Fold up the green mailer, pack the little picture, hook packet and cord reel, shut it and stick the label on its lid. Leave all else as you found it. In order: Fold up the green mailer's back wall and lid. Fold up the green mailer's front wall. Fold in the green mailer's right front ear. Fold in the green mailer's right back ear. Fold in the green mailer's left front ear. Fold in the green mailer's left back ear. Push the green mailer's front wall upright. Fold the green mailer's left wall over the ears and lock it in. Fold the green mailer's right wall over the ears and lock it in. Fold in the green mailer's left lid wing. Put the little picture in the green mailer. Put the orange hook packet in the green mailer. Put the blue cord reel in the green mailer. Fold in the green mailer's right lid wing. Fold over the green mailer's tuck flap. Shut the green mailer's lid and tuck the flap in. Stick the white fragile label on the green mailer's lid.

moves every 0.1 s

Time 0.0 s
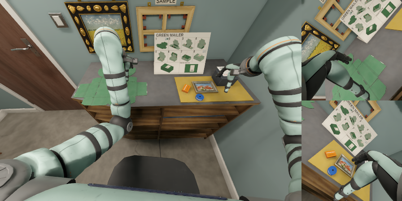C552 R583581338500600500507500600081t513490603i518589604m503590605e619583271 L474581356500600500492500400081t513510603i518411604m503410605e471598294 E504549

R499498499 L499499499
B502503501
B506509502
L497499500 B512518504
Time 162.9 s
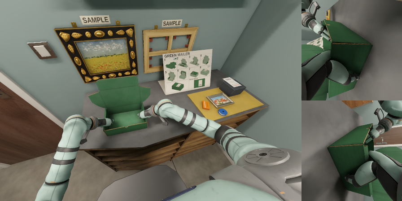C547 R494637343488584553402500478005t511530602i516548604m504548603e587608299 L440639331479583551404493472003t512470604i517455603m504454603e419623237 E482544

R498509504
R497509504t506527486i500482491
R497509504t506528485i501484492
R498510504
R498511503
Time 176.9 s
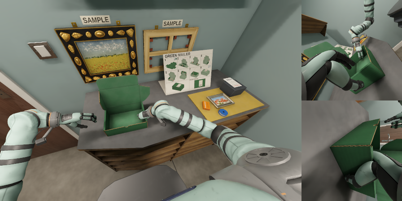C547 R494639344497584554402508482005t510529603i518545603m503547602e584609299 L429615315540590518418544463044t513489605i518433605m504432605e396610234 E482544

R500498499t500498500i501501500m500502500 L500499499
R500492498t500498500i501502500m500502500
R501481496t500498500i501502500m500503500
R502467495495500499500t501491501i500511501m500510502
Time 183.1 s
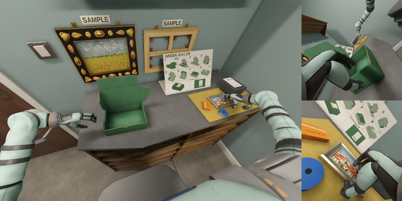C547 R640634369496599513471486595027t513512591i513567592m505537562e622587275 L429615315540590518418544463044t513489605i518433605m504432605e396610233 E482544

R500507499i500501499
R500510499500500500500
R499514499
R499513498
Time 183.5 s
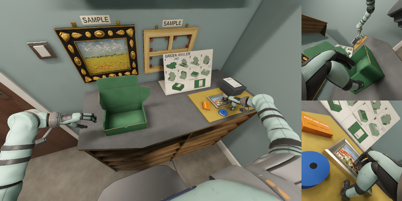C547 R640640369496599513471486595028t513511590i513568591m505536562e620590277 L429615315540590518418544463044t513489605i518433605m504432605e396610233 E482544

R499508499
hold
Rt501505500i501495500
Rt501504500
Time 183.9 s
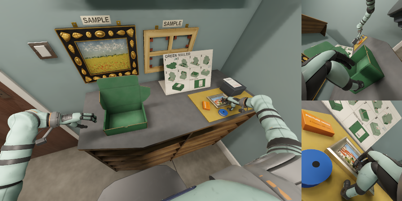C547 R640641369496599513471486595026t512512590i513566591m505536562e620591278 L429615315540590518418544463044t513489605i518433605m504432605e397610234 E482544

hold
Rt501504500i500495500
R500502499i500495500
Ri500495500
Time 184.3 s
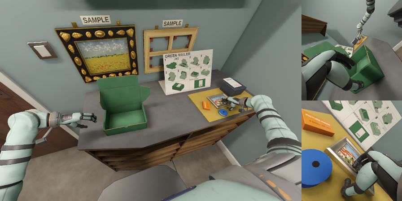C547 R640641369496599513471486595020t513515590i514560591m505536562e620591278 L429615315540590518418544463044t513489605i518433605m504432605e397610234 E482544

Rt501503501i501495501
Rt501503501
Rt501503501i501496501
Rt501504500i501495500
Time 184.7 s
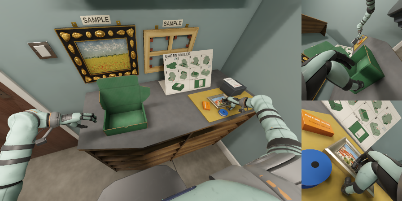C547 R640641369496599514471486595016t514518591i515557591m505536562e620591277 L429615315540590518418544463044t513489605i518433605m504432605e397610234 E482544

Rt501504500i500495500
Rt501504500
R500502498t500504500i500496501
Rt500502500i500496501
Rt499498500i500498501
